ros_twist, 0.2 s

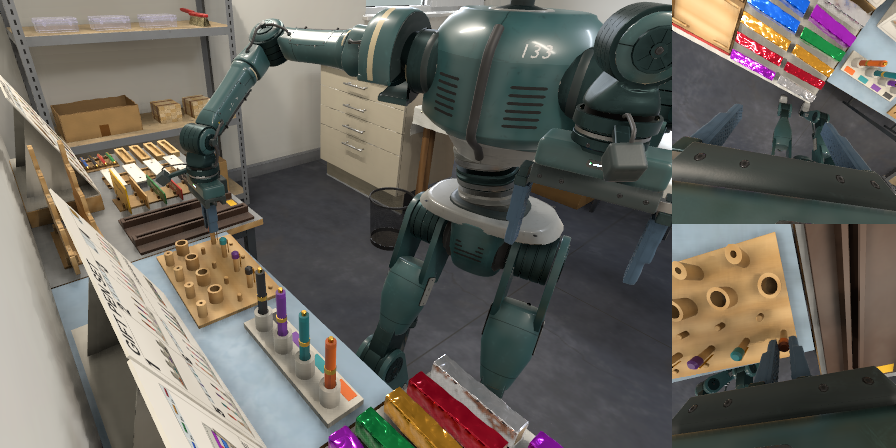R 313 -519 840, 0 0 -100, -30 -95 0, 15. L 371 200 1101, 0 0 -100, 0 -100 0, 110. Base. Camera 837 224 1355, -70 -51 -51, -60 80 2

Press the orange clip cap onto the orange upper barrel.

right_twist: {linear: {x: 0.000, y: -0.001, z: 0.027}, angular: {x: 0.00, y: 0.00, z: 0.00}}
right_gripper: {position: 0.000}
left_twist: {linear: {x: 0.000, y: 0.000, z: 0.000}, angular: {x: 0.00, y: 0.00, z: 0.00}}
left_gripper: {position: 0.110}
cmd_vel: {linear: {x: 0.000, y: 0.000}, angular: {z: 0.00}}
